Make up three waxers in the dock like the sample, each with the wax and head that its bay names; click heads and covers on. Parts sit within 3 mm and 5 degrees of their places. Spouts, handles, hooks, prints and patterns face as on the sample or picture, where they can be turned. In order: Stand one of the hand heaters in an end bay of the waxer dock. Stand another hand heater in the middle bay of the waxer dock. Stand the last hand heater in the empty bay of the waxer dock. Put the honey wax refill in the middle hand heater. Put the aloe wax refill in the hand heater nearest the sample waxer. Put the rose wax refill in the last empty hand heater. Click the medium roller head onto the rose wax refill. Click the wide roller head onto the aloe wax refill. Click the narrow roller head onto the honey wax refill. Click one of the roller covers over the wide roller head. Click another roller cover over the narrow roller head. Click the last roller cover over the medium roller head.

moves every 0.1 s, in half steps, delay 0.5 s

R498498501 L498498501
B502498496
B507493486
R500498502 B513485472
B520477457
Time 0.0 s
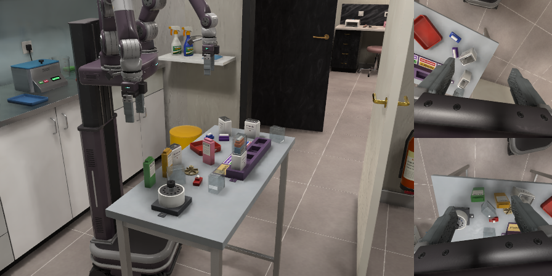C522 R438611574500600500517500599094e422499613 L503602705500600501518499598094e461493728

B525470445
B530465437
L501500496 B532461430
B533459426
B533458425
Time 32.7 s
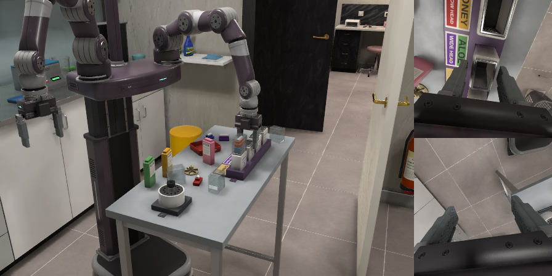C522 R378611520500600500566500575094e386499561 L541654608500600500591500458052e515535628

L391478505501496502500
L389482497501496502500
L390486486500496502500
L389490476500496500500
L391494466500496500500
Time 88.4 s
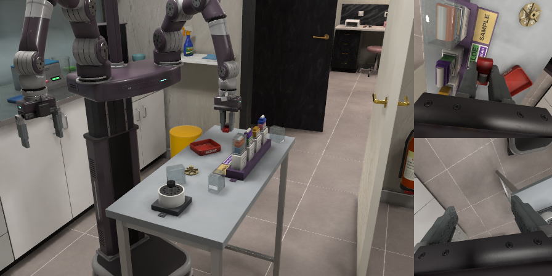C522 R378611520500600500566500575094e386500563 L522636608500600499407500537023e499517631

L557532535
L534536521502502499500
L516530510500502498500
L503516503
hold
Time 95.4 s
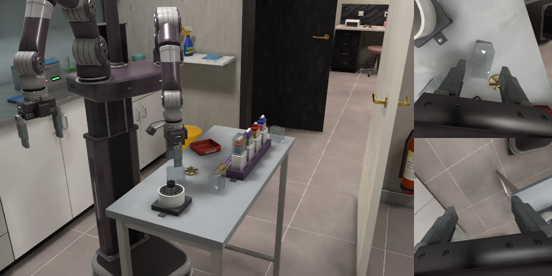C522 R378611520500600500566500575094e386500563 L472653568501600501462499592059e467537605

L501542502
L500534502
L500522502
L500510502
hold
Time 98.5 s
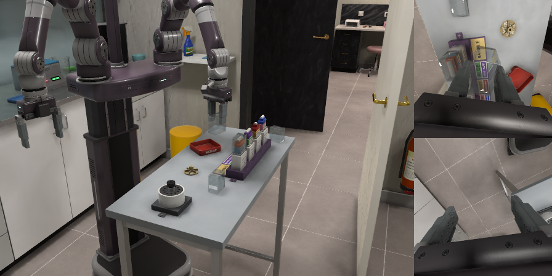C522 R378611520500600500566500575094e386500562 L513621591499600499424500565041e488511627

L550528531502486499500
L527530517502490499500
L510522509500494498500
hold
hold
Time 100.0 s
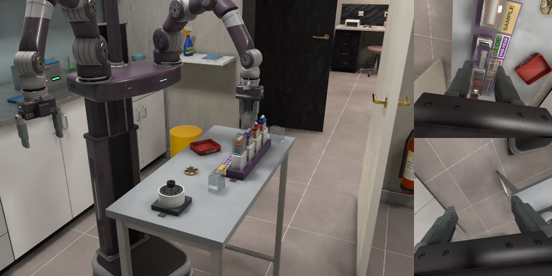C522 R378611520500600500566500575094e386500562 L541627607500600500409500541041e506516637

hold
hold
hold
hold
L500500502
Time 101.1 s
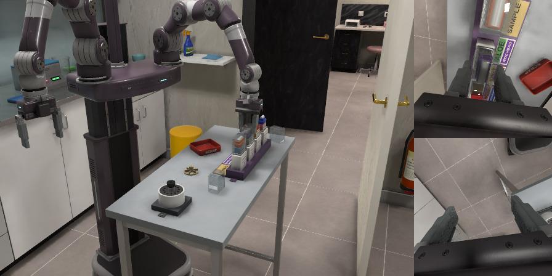C522 R378611520500600500566500575094e386500562 L541639607500600499409500541041e509525634

L499514504
L499518504
L501522504
L501528504
L501530504
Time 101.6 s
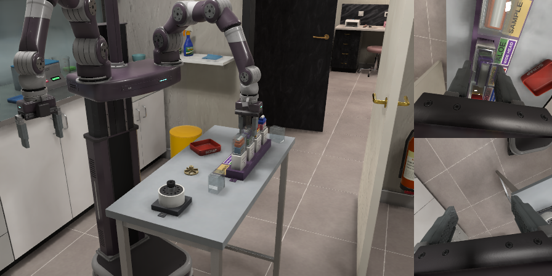C522 R378611520500600500566500575094e386500562 L541642607501600500409501542041e510527633

L499534504
L499540504501500502500
L506502500500500500500
hold
hold
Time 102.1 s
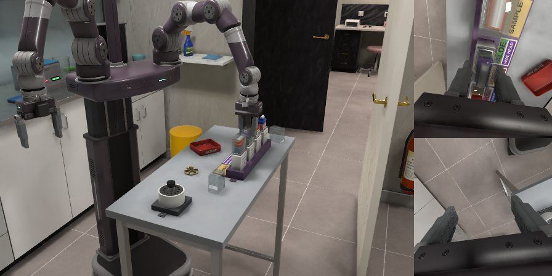C522 R378611520500600500566500575094e386500562 L541642607501600500409501542041e510528633

R500498502
hold
hold
hold
L501500502500500500500
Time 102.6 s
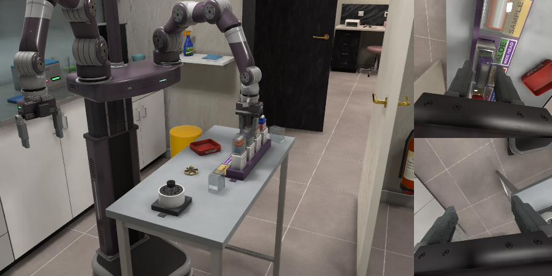C522 R378611520500600500566500575094e386501563 L541642607500600501409500542041e510528633

hold
L501500502
hold
L499498504500500500500
hold
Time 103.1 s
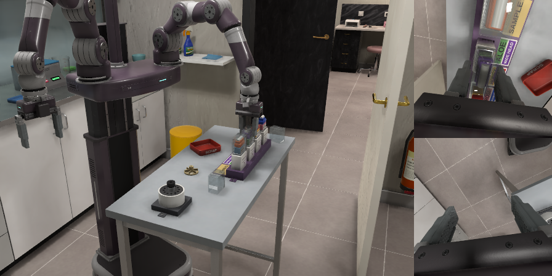C522 R378612520500600500566500575094e386501562 L541642607500600500409500542041e510528633

hold
hold
hold
L500498502500500500518
hold
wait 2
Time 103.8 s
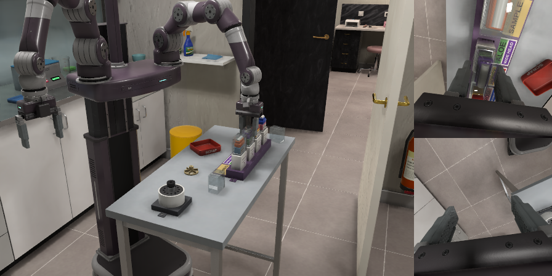C522 R378612520500600500566500575094e386501562 L541642607500600500409500542041e510527633

L501490502
L501474502498500500500
L497454495
L488436482
L471434460500502502500
L455448435
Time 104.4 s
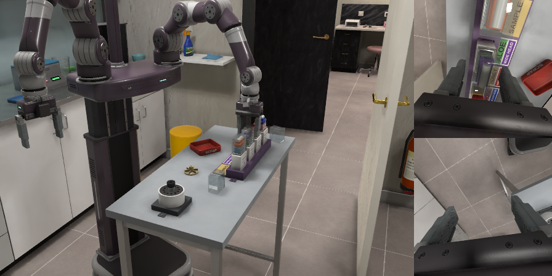C522 R378612520500600500566500575094e386501562 L541641607500600501409500542059e510527633

L445468416501502502500
L441486409
L440504410
L440516410498502500500
L443530415
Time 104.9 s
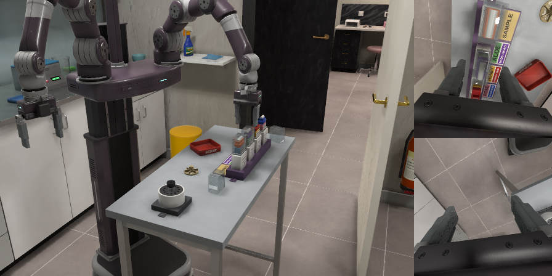C522 R378611520500600500567500575094e386501562 L537628600500600499409500542059e505519633

L445542418498502501500
L449556425
L453570432
L464578447498502500500
L477576467
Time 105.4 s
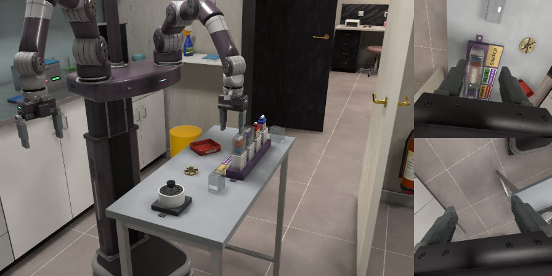C522 R378612520500600500566500575094e386501562 L522628576500600500410500544059e495522621

L488564482
L493550494
L498530500498502500500
hold
hold
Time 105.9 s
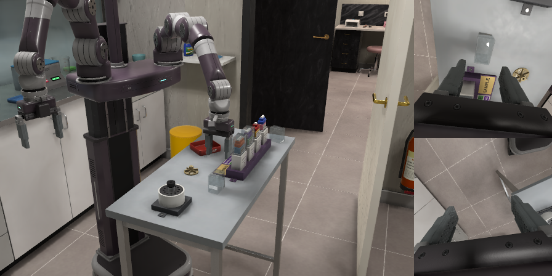C522 R378612520500600500566500575094e386500563 L511644558500600501411499545059e489542608

hold
hold
hold
L501498504
hold
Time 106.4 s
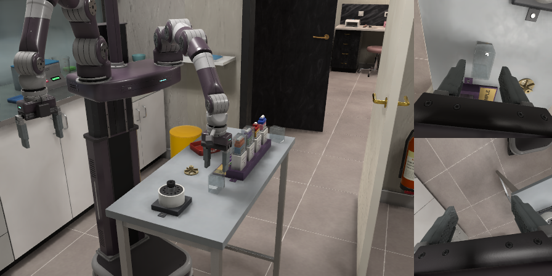C522 R378612520500600500566500575094e386500563 L509653556500600500411500546059e488552606

L501498504
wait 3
L501514502
L501530502
L501540504500498500500
L501542504
L501536504
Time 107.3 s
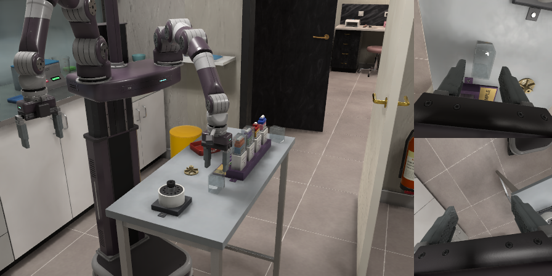C522 R378612520500600500566500575094e386500563 L510654556500600500411500546059e488552606

L500524502
L500510502
L500502502
hold
hold
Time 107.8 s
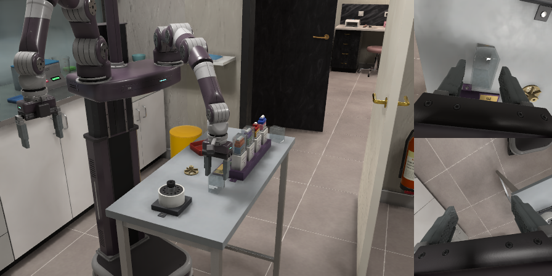C522 R378612520500600500566500575094e386500563 L510663557500600501411499545059e488560606

L500498502500500500468
hold
L499498504
hold
L499494504
L499480504
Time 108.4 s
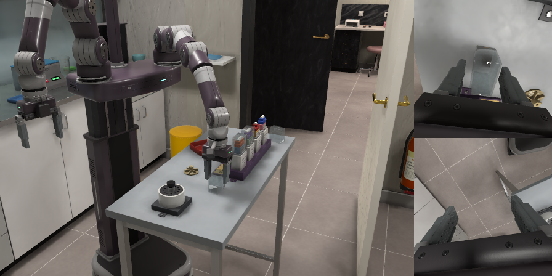C522 R378612520500600500566500575094e386500563 L510665556500600500411500545059e488563606

L501460504499500498500
L499438510
L497422522
L497412536
L499408551
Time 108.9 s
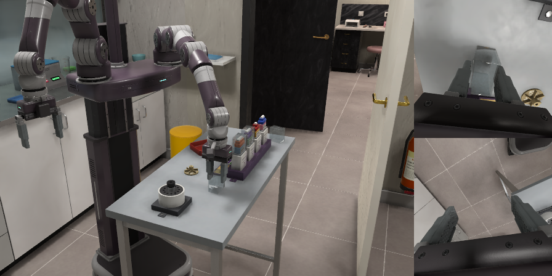C522 R378612520500600500566500575094e386500563 L510665557500600501411500545041e488563606

L502414566
L503422577501498502500
L507430584
L512438590502498500500
L520446592
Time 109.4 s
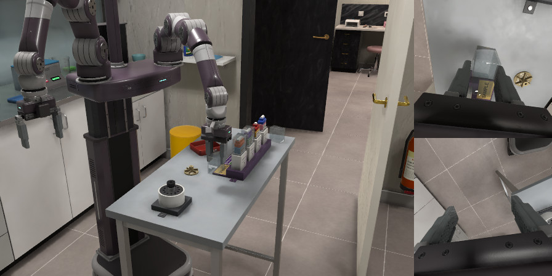C522 R378612520500600500566500575094e386500563 L510646561501600499411502545041e488544608

L527452596
L536460594
L544466594
L553472592
L560478588502498500500
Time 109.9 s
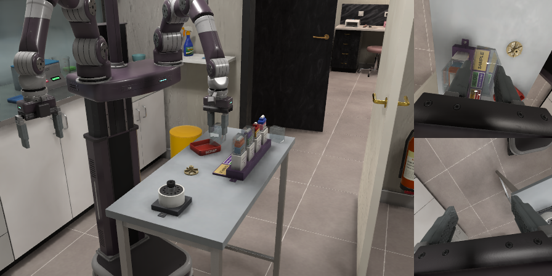C522 R378612520500600500566500575094e386500562 L511628582501600499410501544041e488519621

L568486581
L575492577
L583500571
L585508565
L575518552500498498500
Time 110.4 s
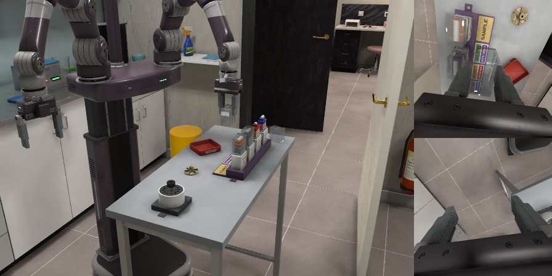C522 R378612520500600500566500575094e386501562 L522619606500600499410501544041e493507637

L562524539
L541526525
L521524514
L509516506500500498500
hold
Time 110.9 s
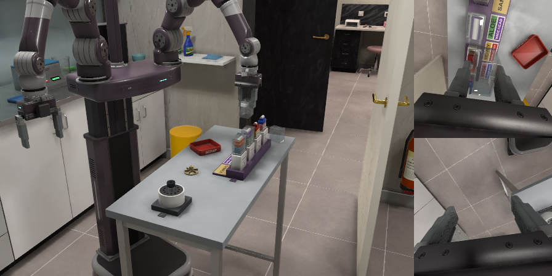C522 R378612520500600500566500575094e386501562 L544619625500600499410500543041e506509648

hold
hold
hold
hold
L498498501
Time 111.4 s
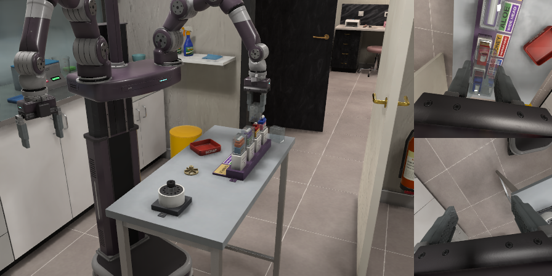C522 R378611520500600500566500575094e386501562 L550624628501600500409501542041e510513649

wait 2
L500498502
hold
L500500502
L500508502500498500500
L500516502
L499530504500498500500
L499542504
L500548502
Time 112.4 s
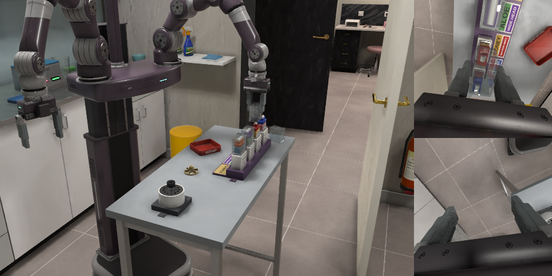C522 R378612520500600500566500575094e386501562 L550624628501600500409501542041e510513649

L500548502
L500538502
L500522502
L499508504
L499502504
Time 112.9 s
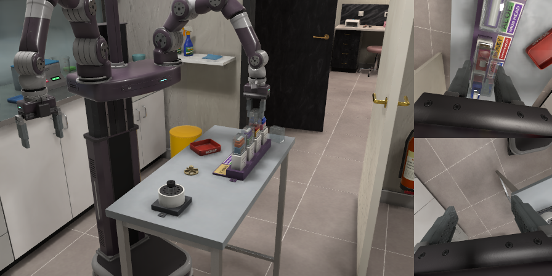C522 R378612520500600500566500575094e386501562 L550632628500600500409500541041e513517647

hold
hold
hold
L498502501
L498508501502500500500
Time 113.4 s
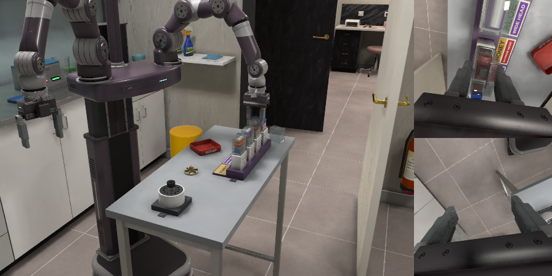C522 R378612520500600500566500575094e386501562 L550639628501600500409501541041e516523646

L498510501
L500510502
L500510502
L499510504
L497512503
L499516504
L499522504
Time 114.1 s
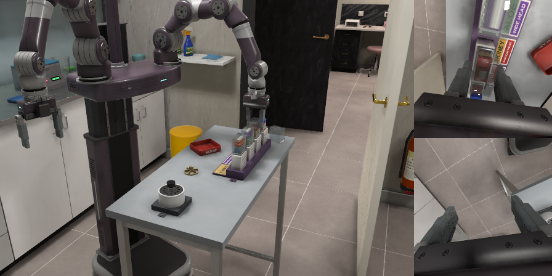C522 R378612520500600500566500575094e386501562 L550641628500600501409500541041e516525645

L499526504
L499530504
L499534504
L497538505
L506504500500500500500
